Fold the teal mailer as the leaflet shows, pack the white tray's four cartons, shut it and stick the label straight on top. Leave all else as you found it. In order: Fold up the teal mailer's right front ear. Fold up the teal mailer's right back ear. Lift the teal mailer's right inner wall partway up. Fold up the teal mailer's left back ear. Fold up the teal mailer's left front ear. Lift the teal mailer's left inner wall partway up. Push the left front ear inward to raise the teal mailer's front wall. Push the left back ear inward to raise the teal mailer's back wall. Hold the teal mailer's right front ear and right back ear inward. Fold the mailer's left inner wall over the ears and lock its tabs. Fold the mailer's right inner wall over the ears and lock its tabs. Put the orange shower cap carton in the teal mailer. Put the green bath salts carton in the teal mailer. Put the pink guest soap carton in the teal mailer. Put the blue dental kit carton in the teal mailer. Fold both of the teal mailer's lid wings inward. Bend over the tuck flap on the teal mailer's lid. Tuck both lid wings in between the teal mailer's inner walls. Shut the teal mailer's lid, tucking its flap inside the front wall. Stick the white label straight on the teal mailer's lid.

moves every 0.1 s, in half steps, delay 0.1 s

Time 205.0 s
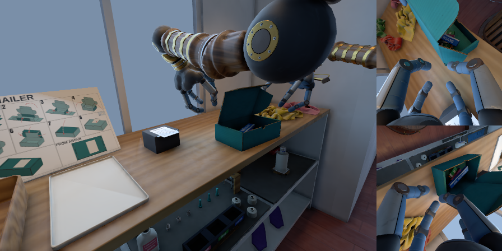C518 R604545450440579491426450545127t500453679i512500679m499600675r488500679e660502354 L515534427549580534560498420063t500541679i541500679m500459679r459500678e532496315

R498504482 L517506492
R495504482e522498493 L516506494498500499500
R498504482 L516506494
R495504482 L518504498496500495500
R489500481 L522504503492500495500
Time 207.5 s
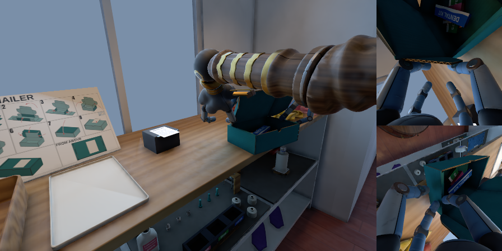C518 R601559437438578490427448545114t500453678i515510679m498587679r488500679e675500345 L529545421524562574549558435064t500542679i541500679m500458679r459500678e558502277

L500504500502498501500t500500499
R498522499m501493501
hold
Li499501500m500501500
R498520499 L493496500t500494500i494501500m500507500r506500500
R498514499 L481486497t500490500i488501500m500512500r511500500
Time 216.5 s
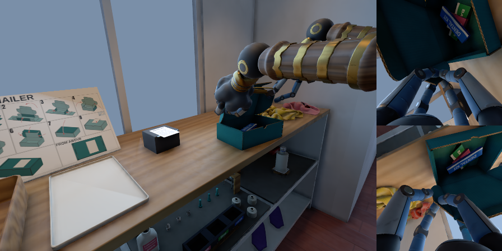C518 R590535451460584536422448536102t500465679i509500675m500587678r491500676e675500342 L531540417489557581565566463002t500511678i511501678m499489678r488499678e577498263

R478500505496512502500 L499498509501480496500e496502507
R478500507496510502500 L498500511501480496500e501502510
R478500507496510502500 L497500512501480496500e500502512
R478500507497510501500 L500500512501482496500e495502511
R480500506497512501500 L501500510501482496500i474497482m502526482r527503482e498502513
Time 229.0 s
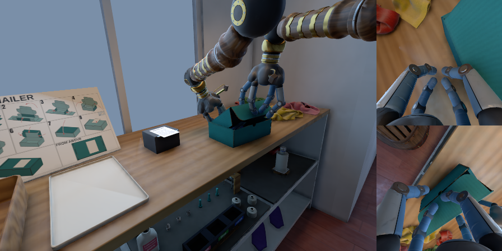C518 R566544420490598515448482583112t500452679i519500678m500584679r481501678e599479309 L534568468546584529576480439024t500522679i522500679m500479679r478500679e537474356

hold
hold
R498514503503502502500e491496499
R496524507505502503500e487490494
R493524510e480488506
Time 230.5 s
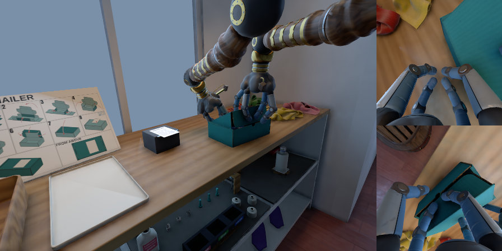C518 R562552425495599510448489585122t500452679i521501679m501594678r480501679e590477317 L534568468546584529576479438023t500521678i522500679m500479679r478500679e536473357

hold
R502506497489500495500
R503510495479500489500 Lt500501501
R502510497472500484500
R500508500470500483500i495498498m500494501r501498499 Lt500502501
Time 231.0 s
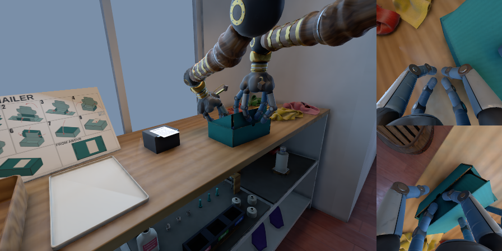C518 R563552425498600504448495585122t500452679i523501680m500594678r480501679e588477321 L534568468546584529576479438023t500521679i522500679m500479679r478500679e536473357

R495510508477500485500i491498496
R492516516485500490500i490500496r502500499
R494520513498500499500i492504497r502503499
R499524504512500508500i501502501r500502500 Lt500501500
R502524497515500510500i504501502
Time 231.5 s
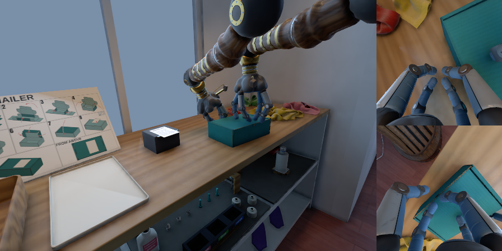C518 R561554427505600493448509585112t500452679i514499677m500584678r481499678e583475331 L534568469547584529576479439024t500522679i522500679m500479679r478500679e536473357

R503518495508500505500i505500502m500505500
Ri504500501
hold
R500502500500500500500 L500502500500500500500
Ri502500501
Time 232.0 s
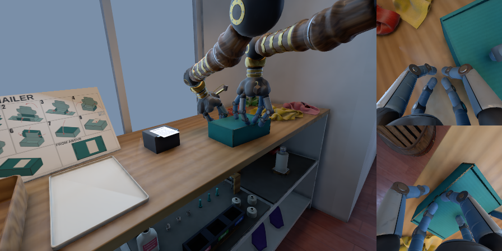C518 R561556427499600502448498585111t500452679i519500678m499583678r481500678e588478325 L534568468547584529576479438024t500522679i522500679m500479679r478500679e536473357

Ri502500502r499499501
Ri503500502
Ri503500502r498499502
Ri504499502 Lt500499500
R503506499i505499502r497499502
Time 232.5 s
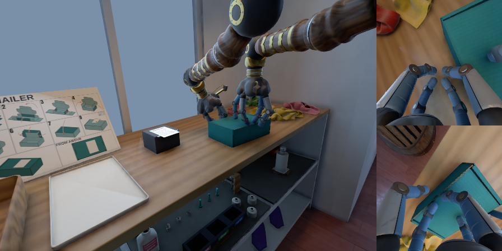C518 R561556427499600502448497585115t500452679i519500679m500587679r481500679e588478325 L534568469547584529576479438024t500523679i522500679m500479679r478500679e536473357

R504512498
R504514498502500501500i505499502r495499501
hold
Rr493498502
hold
Lt500501500i501500500m500499500r499500500
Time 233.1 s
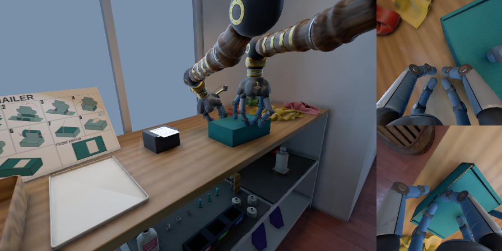C518 R561557427498600503448496585115t500452679i519500678m500587679r480500678e588478324 L534568469547584529576479438023t500522679i522500679m500479679r478500679e536473357

R511492505501496498500 L494476506503500507500t500504500i504500500m500496500r496500500
R519466515503490499500 L481444514507498514500
R528460530507482500500r504501499 L471424512510498521500
R541474543513474499500 L466420504510496525500
R535490537510478499500 L476446496509496520500m500499500
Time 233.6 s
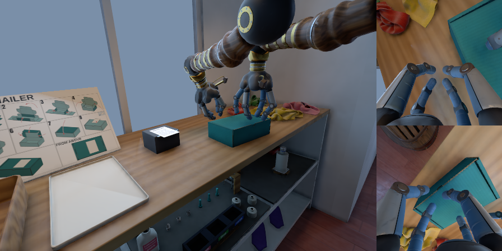C518 R566550432498600507439493579115t500452679i524499681m500587679r477499680e590480325 L528555471535587534579492439031t500525679i526500679m500475679r475500679e539478352

R516500515504490501500 L491482496
L497502498
hold
hold
hold
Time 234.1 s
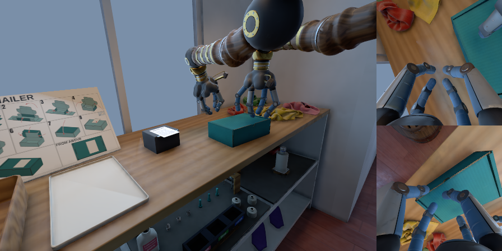C518 R569550436498599510433491574115t500452679i524499681m500587679r480499679e595483328 L526551471530588537580498440032t500525679i526500679m500474679r475500679e541482347

R522496521506486502500 L487488472506498513500
R540494545512472500500 L472478444510498528500
R550494552514468500500 L469480427513496532500
R550496552514468500500 L471486424515496531500
R549496553514468500500 L470490421514496533500
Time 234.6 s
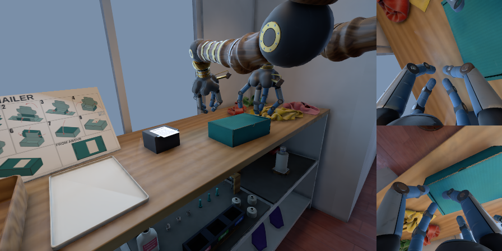C518 R577548446495598518420486558115t500452679i524499681m500587679r481500679e603489332 L519546459511589544579519442032t500526679i526500679m500474679r474500679e545491333

R548496555514468500500 L468492422514496533500
R548496555516468501500 L468490422514496533500
R549496553515468503500 L468490422514496533500
R549496553513468502500 L466490420514496533500
R550496554514468500500 L466492420514496533500
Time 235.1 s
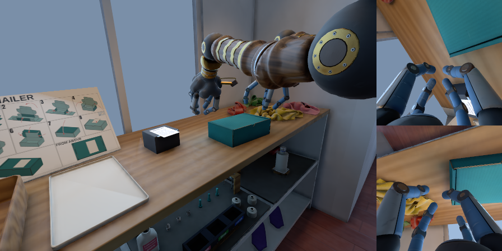C518 R590547462488595528406480528115t500452679i524499681m500587679r481500679e620497341 L508543438483581556570550449032t500526679i526500679m500474679r474500679e549501302

R549496553516468501500 L468498424515496531500
R547496552516468501500 L466506428517496533500
R543496545512472500500 L465518432516496534500
R534498536509478501500 L465528437514496533500
R518500519506488502500 L463534440516494534500
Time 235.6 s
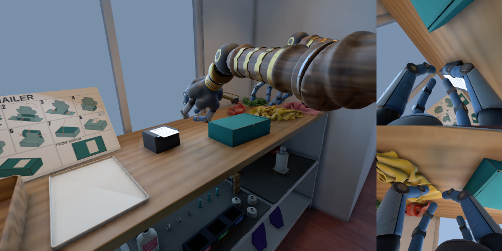C518 R602545476479591535402479497115t500452679i524499681m500587679r481500679e637501351 L498544419458564565553575460032t500526679i526500679m500474679r474500679e552502274

L463536443516494534500
L468532446514496530500
L472530451513498528500
L474528456512498525500e519494474
L479526462510498521500
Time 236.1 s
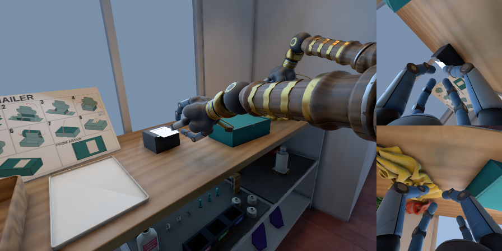C518 R603545478478591536403479493115t500452679i524499681m500587679r481500679e640501353 L487551404441540570530591473032t500526679i526500679m500474679r474500679e557500259

L482520469508498517500
L490512482503498509500
hold
hold
Li505500500r495500500
hold
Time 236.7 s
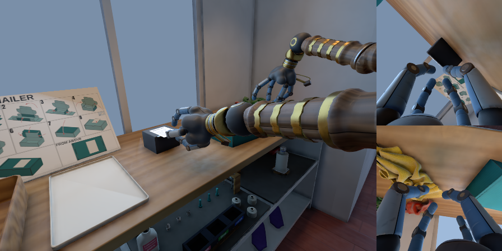C518 R603545478478591536403479493115t500452679i524499681m500587679r481500679e640502353 L484554400437531571521595477032t500526679i526500679m500474679r474500679e560499257

Li505500500r495500500
Li505500499r495500499
Li505500499r495500499
Li505500499r495500499
Li506500500r494500500
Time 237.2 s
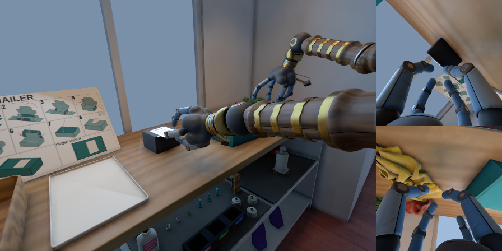C518 R603545478478591536403479493115t500452679i524499681m500587679r481500679e640502353 L484554400436531571521595477032t500526679i533500678m500474679r467500678e560499257

Li507500501r493500500
Li508500501r492500501
Li508500501r492500501
Li508500501r492500501
Li508500501r492500501
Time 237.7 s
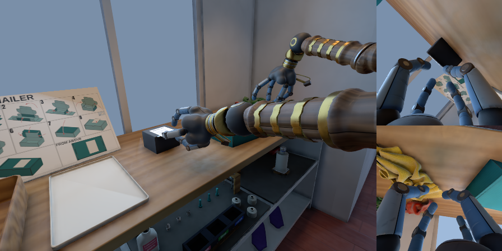C518 R603545478478591536403479493115t500452679i524499681m500587679r481500679e640502353 L484554400436531571521595477032t500526679i543500678m500474679r457500678e560499257

L500504500i507500501r492500501
L488522511i507500500r492500500
L476538525i507500500r493500500
L473528530500502500500i507500500r493500500
L475510527500502500500i507500500r492500500
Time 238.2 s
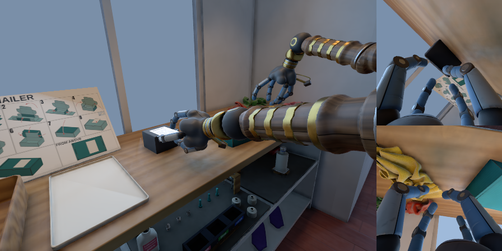C518 R603545478478591536403479493115t500452679i524499681m500587679r481500679e640502353 L481559403436531571521595477032t500526679i554500679m500474679r446500679e559500261

L486502515i507500500r492500500
Li507500500r494500500
hold
hold
Lt500493501m500505500
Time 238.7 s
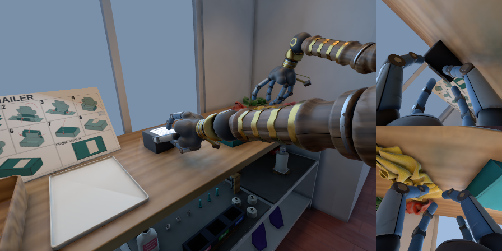C518 R603545478478591536403479493115t500452679i524499681m500587679r481500679e639502353 L478560407437531571521595477032t500526679i564500679m500474679r436500679e557501266

Lt500493500
Lt500493500m500505500
Lt500493500m500505500
Lt500493499m500505500
Lt500491498m500505500
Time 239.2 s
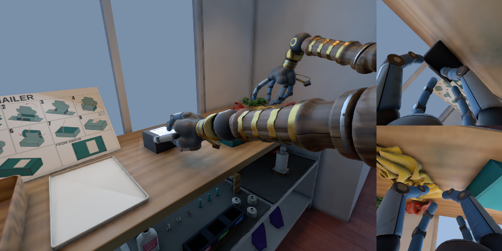C518 R603545478478591536403479493115t500452679i524499681m500587679r481500679e640502353 L478560407437531571521595477018t500517680i565500679m500480679r436500679e557501266

Lt500491497m500505500
Lm500505500
Lm500506499
Lm500507498
Lm500509496
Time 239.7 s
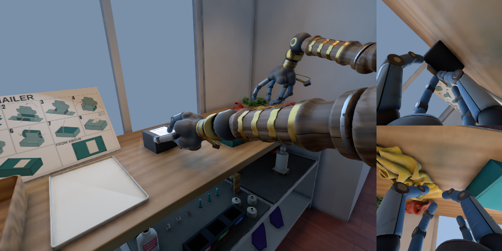C518 R603545478478591536403479493115t500452679i524499681m500587679r481500679e640502353 L478560407437531571521595477000t500506677i565500679m500487679r436500679e557501266

Lt500497498m500510495
Lt500498498m500510494
Lt500499498m500510494
L502498497m500510494
L502474497t500497498m500510494
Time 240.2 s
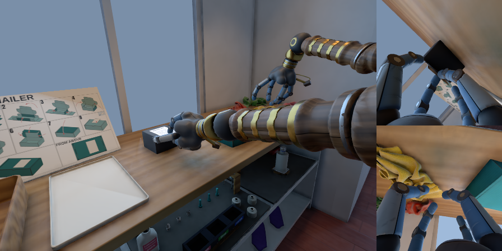C518 R603545478478591536403479493115t500452679i524499681m500587679r481500679e640502353 L478560407437531571521595477000t500509678i565500679m500492677r436500679e557501266

L504448493t500493496m500510494
L512434486
L521432483t500491495m500501500
L545442489t500488493m500502499
L571456501502502501500t500485491m500503498
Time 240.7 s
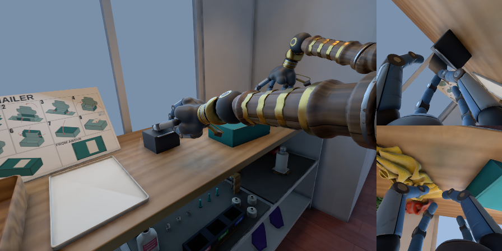C518 R603545478478591536403479493115t500452679i524499681m500587679r481500679e639502353 L480546404437531571521595476000t500509678i565500679m500493677r436500679e558500259

L587472521502504501500t500485491m500506496
L585488534502506501500t500486491m500510494
Re494498498 L552496527t500489493m500510494
Re483498496
R501502498e476496496 L501502498500500500500
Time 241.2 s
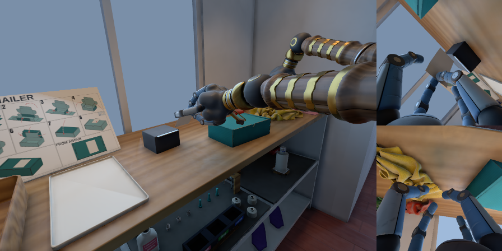C518 R603545478478591536403479493115t500452679i524499681m500587679r481500679e639501353 L500539410439531573520595476000t500502675i565500679m500488679r436500679e560499257

Re473496494
R497500498501498498500e476496496 L509500501
R483496496500490493500e502500508 L542498520500502500500
R468494494502480487500e527504520 L576496538500506500500
R463494490501476484500e511502519 L587496542500506500500
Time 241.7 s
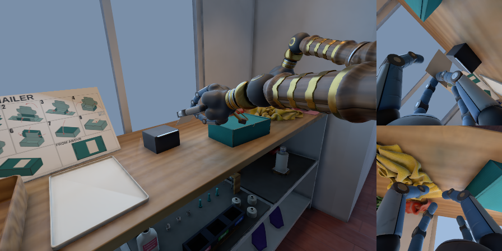C518 R601545478478591535402481490115t500452679i524499681m500587679r481500679e635501353 L504539411440531574520595476000t500502675i565500679m500487679r436500679e560499258

R460494488501474484500e480496513 L587496542500504500500
R456492488501472484500 L587496542500504500500
R453492488500470481500 L591498543500506500500
R454492489500472481500 L594502542500506500500
R454492489502472482500 L595506541500506500500
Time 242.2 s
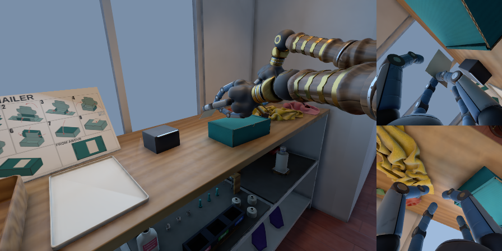C518 R590543475485594530407497464115t500452679i524499681m500587679r481500679e629499356 L528537424443531577518595475000t500502675i565500679m500487679r436500679e559501268

R453492488500470481500 L595508541500508500500
R454492489500472481500 L594510540
R459492490501476484500 L582508535498506499500
R466494490502478487500 L567506529
R481496492501488491500 L541502517
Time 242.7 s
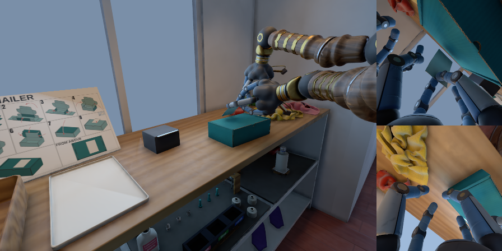C518 R577541473494596528421513440115t500452679i524499681m500587679r481500679e618496358 L554539436447531579516595474000t500502675i565500679m500487679r436500679e557502283

L517502504501502498500
L502502497
hold
hold
hold
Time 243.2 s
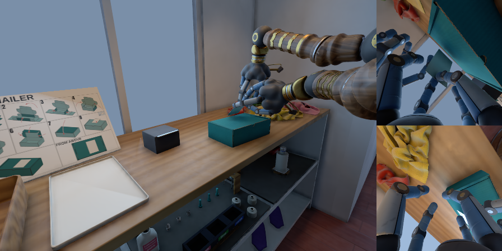C518 R575540472496596528425516436115t500452679i524499681m500587679r481500679e617496358 L560540438449531580517595474000t500502675i565500679m500487679r436500679e557502286

hold
Re508502505
Re520506510
Re521506511
hold
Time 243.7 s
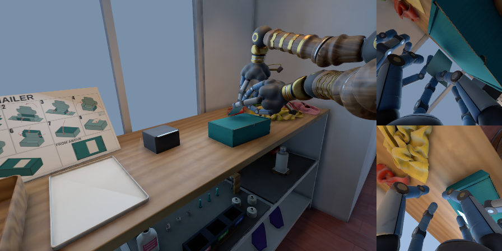C518 R575540472496596528425516436115t500452679i524499681m500587679r481500679e619496360 L559540438449531580517595474000t500502675i565500679m500487679r436500679e557502286

hold
hold
R493506493500498500500 L504514498
R485512486 L508526495
R482514481 L509528489
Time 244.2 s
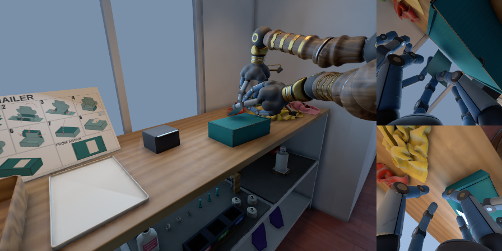C518 R574541471496596528425516436115t500452679i524499681m500587679r481500679e621497360 L560542438449531580517595474000t500502675i565500679m500487679r436500679e557502286

R482514481 L511526483498500499500
R483514482 L512528482497500498500
R484514485 L510528485497500498500
R485512486 L508528488495500497500
R489512488 L507526490493500496500
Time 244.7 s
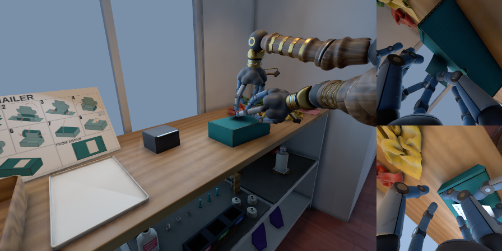C518 R569545467496596528425516436115t500452679i524499681m500587679r481500679e622498359 L563549434449533579518594472000t500502675i565500679m500487679r436500679e557502286

R495518490 L503516492
R501526491
R503530495
R503532495
R502532497
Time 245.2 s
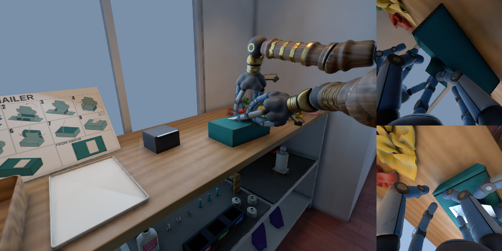C518 R568551465496596528425516436115t500452679i524499681m500587679r481500679e625498358 L563552433450536579520593470000t500502675i565500679m500487679r436500679e558502286

R501528498
R503528499 L501502498
Rm501502501
hold
hold
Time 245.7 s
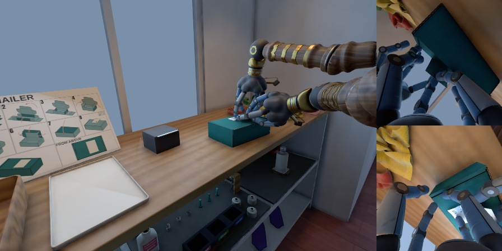C518 R568554464492596525425511435112t500452679i524499681m498584677r481500679e626499358 L563552433450536579520593470000t500502675i565500679m500487679r436500679e557502286

Lt500513508m500495501
Rm501502501 Lt500521511
hold
Lt500521508m500495500
Ri502500500 Lt500516506m500495500
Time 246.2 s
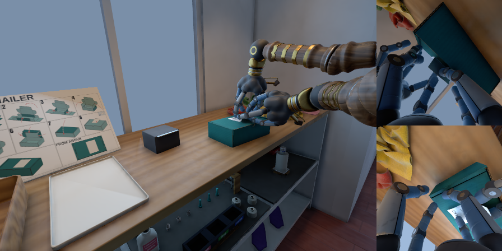C518 R568554464492596525425511435112t500452679i524499681m497584676r481500679e626499358 L563551433450536579520593470011t500514682i565500679m500483680r436500679e558502286

Ri502500501 Lt500512504m500495500
Ri503500501m501501501 Lt500515505m500495500
Lt500516505m500495500
Lt500517505m500495500
Lt500517505m500496500
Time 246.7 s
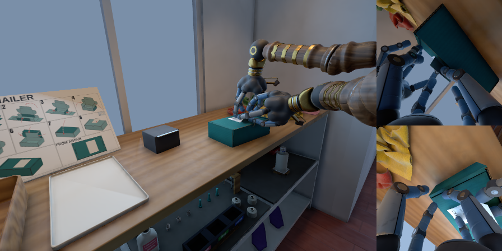C518 R568554464492596526425511435112t500452679i524499681m497584676r481500679e626499358 L564551433450536579519593470024t500519685i565500679m500476679r436500679e558502285

Ri504499501
Ri504499502m501501501 Lt500513504
L499508502t500511504
Rm501501501 L505498489497506498500t500509503
L514486475495512497500t500508503
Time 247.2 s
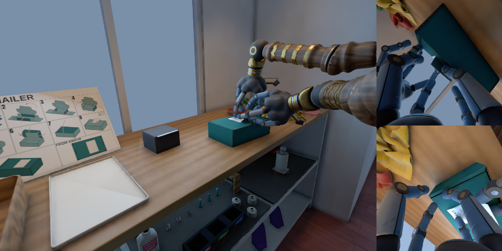C518 R568554464493596526425512435112t500452679i525499681m497584675r481500679e626499358 L564551432450537579520593469031t500524687i565500679m500473679r436500679e558502285

L518478469497514498500t500505502
L520476465497514501500t500496500
Rm497499501 L515484474499508502500t500483496
Lt500477494
Lt500479494
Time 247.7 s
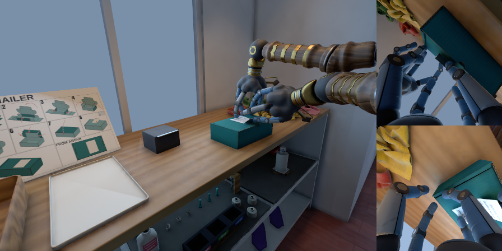C518 R568554464493597525426511434115t500452679i525499681m501587675r481500679e626499358 L567547427459538583517592465040t500532690i565500679m500473679r436500679e558502274

Lt500489496
Lt500497498
Rm499498501 Lt500504500
L504500493498502499500t500504500
R502522504 L502500497491510496500t500504499
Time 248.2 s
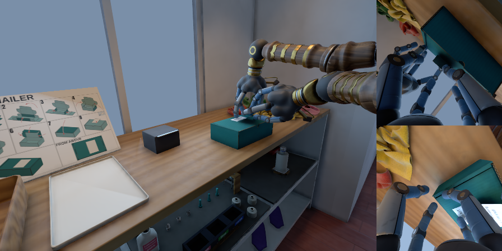C518 R568554464493597525426512434115t500452679i525499681m500587674r481500679e626499358 L567546427459539583517592465034t500526687i565500679m500473679r436500679e558502274

R502524504i504499502 L498500499481516492500t500499499
Ri503500501 L497498501475518491500t500495499
Rm499499501 L497496501472518489500t500491499
L499496502469516489500t500491499
R504522505509502494500i503500502 L501496503466514490500t500491498
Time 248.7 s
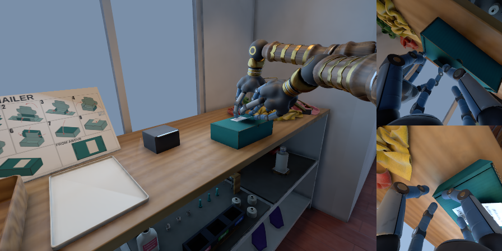C518 R568554464493597525426511434115t500452679i524498680m500587673r481500679e626498358 L567546427475557578517582445033t500525687i565500679m500473679r436500679e558502272

L502498504466512490500
L504498505465510491500t500497498
Rm499499501 L504498505463508490500t500501499
L500498507463506490500t500499498m500499500
L500500507468506494500t500495497m500498500
